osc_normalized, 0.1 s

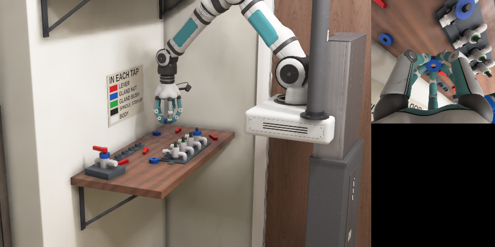R 601 -50 110, 1 0 -100, -8 100 0, 30, tips 0 -22 146, 21 -6 146, 14 19 146, -14 19 146, -21 -7 146. Base. Camera -485 1873 666, 45 -86 -25, -89 -46 0

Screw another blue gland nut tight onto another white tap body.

[-0.082, 0.015, 0.002, -0.003, -0.004, 0.268, 0.81, 0.000, 0.000, 0.000, 0.000, 0.000, 0.000, 0.000, 0.000, 0.000, 0.000, 0.000, 0.000, 0.000, 0.000, 0.000, 0.000, 0.000, 0.000]
